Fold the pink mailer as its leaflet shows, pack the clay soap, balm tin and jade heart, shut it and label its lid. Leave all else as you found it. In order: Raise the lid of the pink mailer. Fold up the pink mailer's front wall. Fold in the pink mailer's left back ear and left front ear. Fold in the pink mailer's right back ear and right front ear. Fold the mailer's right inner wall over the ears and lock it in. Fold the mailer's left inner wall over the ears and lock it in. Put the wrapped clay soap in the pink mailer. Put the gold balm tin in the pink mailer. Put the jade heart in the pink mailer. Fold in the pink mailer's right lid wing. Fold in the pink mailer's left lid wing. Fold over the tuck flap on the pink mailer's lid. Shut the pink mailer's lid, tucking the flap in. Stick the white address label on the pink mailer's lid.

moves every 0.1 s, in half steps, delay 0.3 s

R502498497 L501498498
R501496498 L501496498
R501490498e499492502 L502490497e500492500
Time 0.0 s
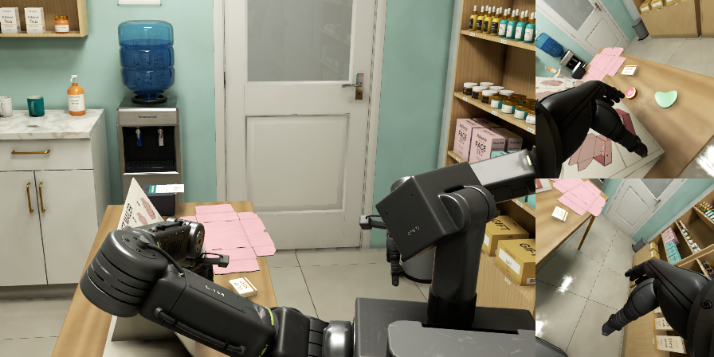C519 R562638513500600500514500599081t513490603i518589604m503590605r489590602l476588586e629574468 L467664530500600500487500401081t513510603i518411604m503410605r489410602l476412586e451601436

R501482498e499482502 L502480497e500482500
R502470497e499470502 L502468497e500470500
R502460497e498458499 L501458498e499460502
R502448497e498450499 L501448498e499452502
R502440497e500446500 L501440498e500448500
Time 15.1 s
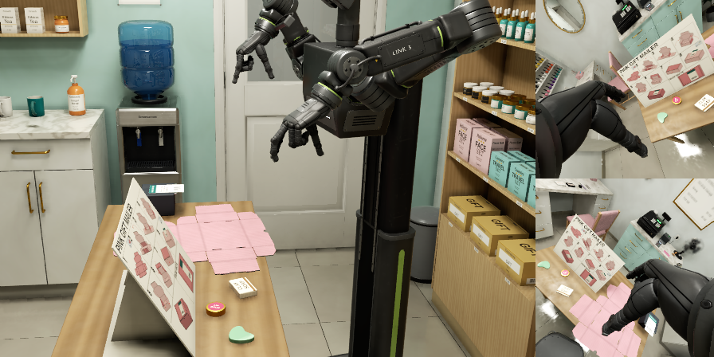C519 R492568635517598486405512470060t513489603i513588604m505537563r492533556l482533550e492506722 L516591549500600500595500531081t513511603i520411604m505410605r491466556l482467550e608529576

R467504433442534414500e399610514
R449504435438542404500e401626519
R427506441438550398500e406644524
R398516450438556392500e415660529
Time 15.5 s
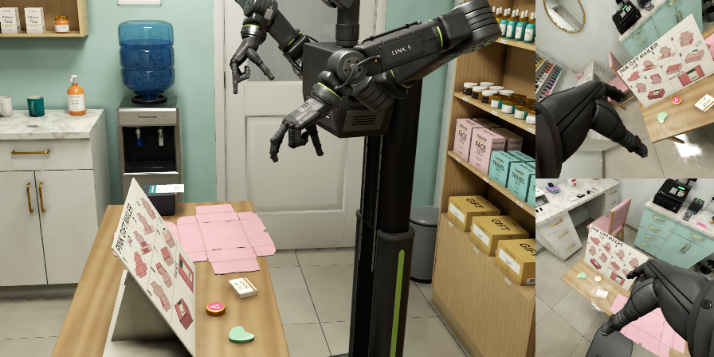C519 R491569623547578458412540474060t513489603i513588604m505537563r492533556l482533550e477520723 L516591549500600500595500531081t513511603i520411604m505410605r491466556l482467550e608529576

R370532466438564385500e429674538
R344556487442572380500e446684543
R321588514445578379500e466696554
R307622543447584378500e489698561
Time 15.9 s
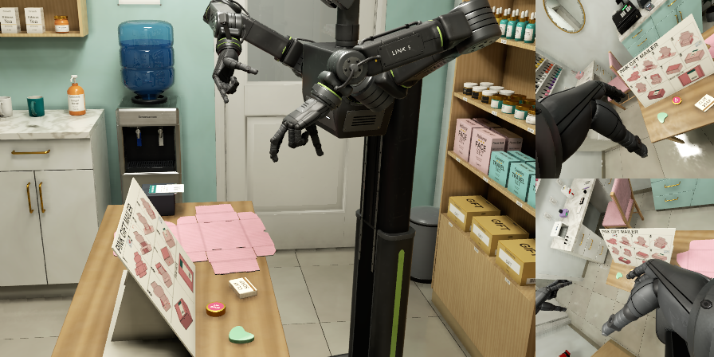C519 R479569612561525425439575475060t513489603i513588604m505537563r492533556l482533550e463544727 L516591549500600500595500531081t513511603i520411604m505410605r491466556l482467550e608529576

R301664576450590376500e511694569
R287698620448604355500e534686576
R270724671438620314500e551662582
R266738723420634281500e560632582
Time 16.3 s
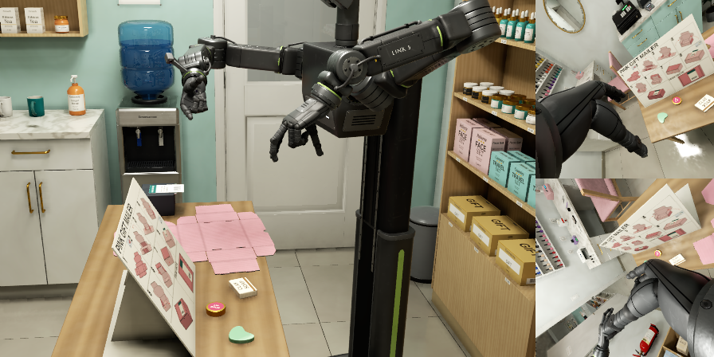C519 R449581612519468407486593465060t513489603i513588604m505537563r492533556l482533550e459575737 L516591549500600501595500531081t513511603i520411604m505410605r491466556l482467550e608528576

R287746763398644269500e561600577
R329752787384652280500e559576570
R384752801377660302500e557558563
R440744802377666328500e555548558
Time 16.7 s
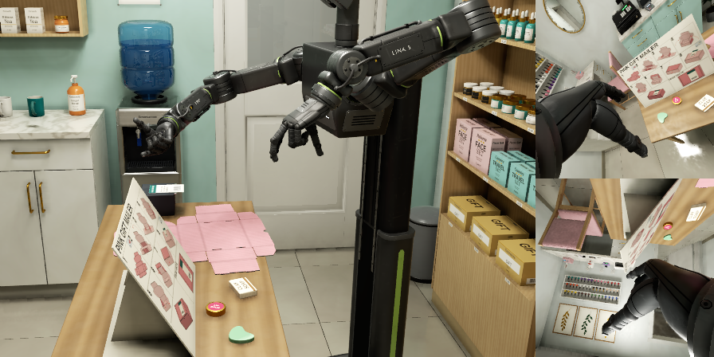C519 R409615640425472440536558427060t513489603i513587604m505537563r492533556l482533550e468599750 L516591549500600501595500531081t513511603i520411604m505410605r491466556l482467550e608529576

R483714778386666360500e550538548
R507656712407652392500e532530525
R514588620434624420500e512522495
R517536539456592435500e495516471
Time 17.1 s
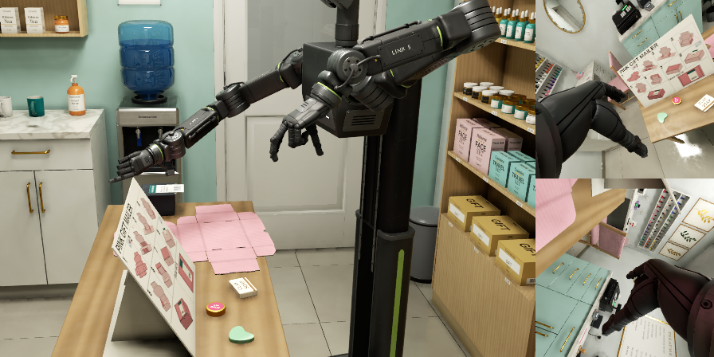C519 R389658690420559511472479407060t513489603i513587604m505537563r492533556l482533550e477608760 L516591549500600500595500531081t513511603i520411604m505410605r491466556l482467550e608529576

R526518490469566441500t507489498e488514460
R537506464474548443500t510482496e486512458
R548500450476534446500t513477496e488510460
R553494448478524451500t514473494e489508463
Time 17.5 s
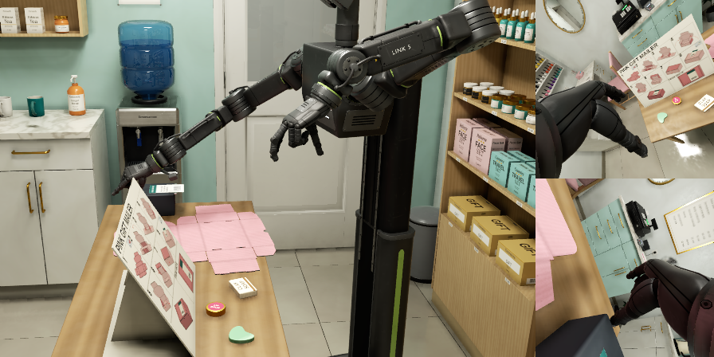C519 R391674710469593520412480457044t503506605i513587604m505537563r492533556l482533550e478611758 L516591549500600500595499531081t513511603i520411604m505410605r491466556l482467550e608529576

R550490449482516458500t511471492e491506468
R541488457485510468500t504485495
R527492469489506475500t498502501
R514496482493502483500t495508503
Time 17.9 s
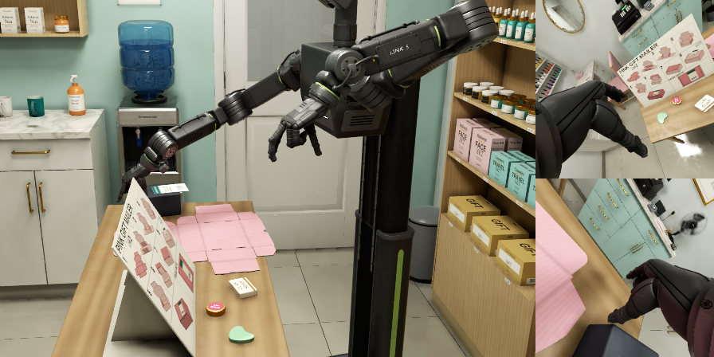C519 R400675702504600509403505477065t516484601i513587604m505537563r492533556l482533550e476612753 L516591549500600500595500531081t513511603i520411604m505410605r491466556l482467550e608529576

Rt496508503
R503496499
hold
hold
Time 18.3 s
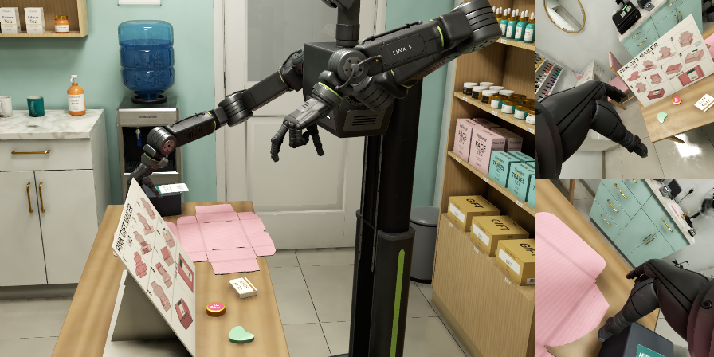C519 R403674697515599504403516479062t513487602i513587604m505537563r492533556l482533550e475613750 L516591549500600501595499531081t513511603i520411604m505410605r491466556l482467550e608529576

hold
R501528503t500503501i500499500 L493526535503512503500t500499500i500503501m500501500
R499558502499500502500t500508501i500493500 L484552568507524504500t500494501i500509501m500507500
R501580503t500511498i500488493 L479572596508534507500t500489501i500514501m500512500
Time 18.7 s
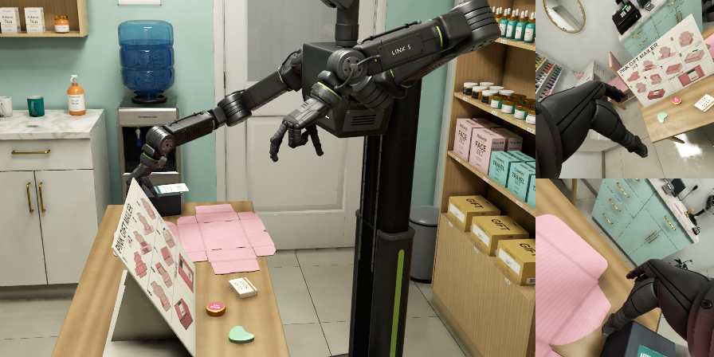C519 R404674697516599504404516479060t513489603i513587604m505537563r492533556l482533550e475612750 L516591549500600500595500531081t513511603i520411604m505410605r491466556l482467550e608529576

R501582503t500511493i500489490 L477578604510536508500t500485501i500512500m500512500
R503560503t500511488i500490487 L478580608510538508500t500487500i500511500m500512500
Rt500510489i500490492 L478582608510538508500t500488500i500511500m500512500e456528454
R502512501t501512492i501489496 L476582608510538509500t500487500i500512500m500512500
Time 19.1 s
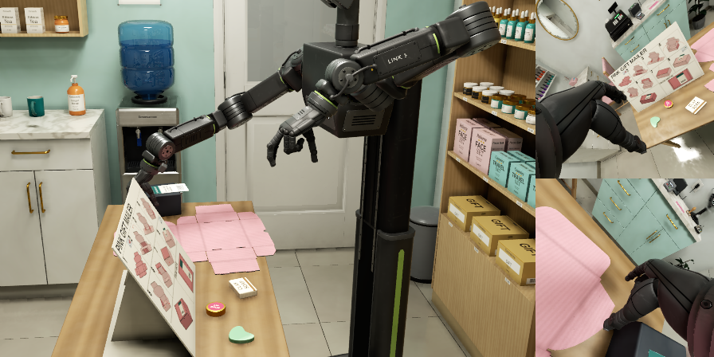C519 R403683698515599503403516479045t513499604i513576602m505537563r492533556l482533550e476616746 L513599560498600504598501519069t513503604i520423606m505419605r491466556l482467550e607532572

Rt501511497i501490499 L476582608510538509500t500487500i500511500m500512500
Rt501509499i501495500 L473582609509538511500t500489500i500512500m500512500
Rt500503500i500497500 L474582607509538511500t500490500i500513500m500512500
Ri500499500 L472582606506538513500t500490500i500506500m500512500
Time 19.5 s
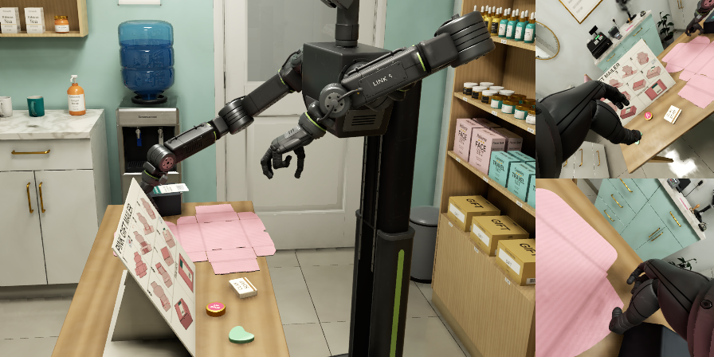C519 R403689698515599503403515479025t514513591i513563592m505537563r492533556l482533550e477617744 L509613577495599509600505498040t513487605i520436606m505434605r491466556l482467550e599537564

L472580605506538513500t500494500i500506500m500505500
Rt500502500 L470580606506538514500m500504500
Rt500502499i500497499m500500499r500500499 L470582606504538514500t500498499i500503499m500502499
R501498503i500500499r500501500 L468582605503540516500t501491497i499505498m500506498r500500498l500500499
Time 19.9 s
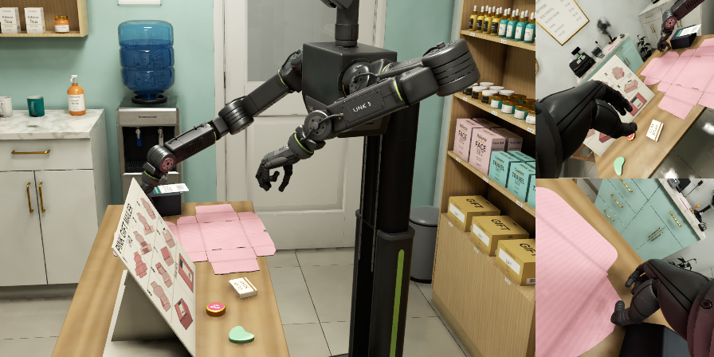C519 R403689698515599504403515479017t514518591i514559592m505537563r492533556l482533550e477617744 L504627594492599515597511477014t513475605i520448606m505448606r491466556l482467550e590557554

L469582603503540516500t500499500i500501500m500501500r500500499l500501500
Ri500501500 L467580603503540518500t500495498i500503499m500502499r500500499l500500499
Rm500500501 L466582605503538518500t500492497i500504498m500503498r500500498l500500498
L466580605502540520500t499502501i500498500m500499500r500500501l500500501
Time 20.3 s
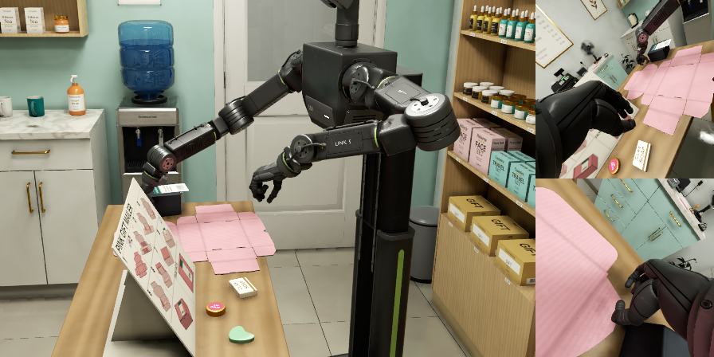C519 R403689698515599504403515479015t514520590i514558591m505537562r492534555l482533550e477617744 L498643613488597520586520454003t513468603i519453605m505453604r491466555l482467550e582585552

L464580604501540521500l500500501
Rr500499500 L462580603501540523500m500497502
L462580603501540523500
L461578601501540523500
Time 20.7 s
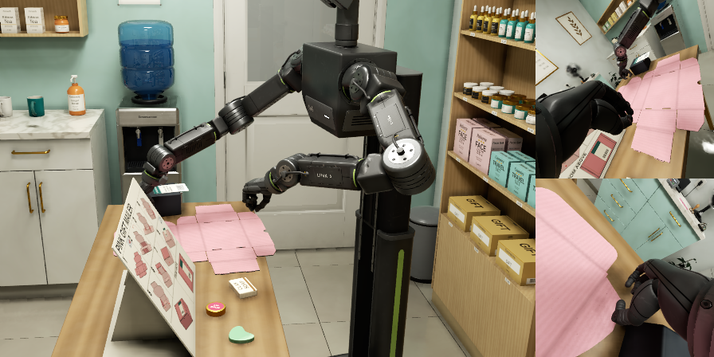C519 R403689698515599504403515479015t514520590i514559591m505537563r492534556l482533550e477617744 L492654628484596524573528438000t513466603i519454604m505453604r492467555l482467549e572606558

L462576599500538525500
L460576598502538528500
L460576596502538528500
L459574594501536530500
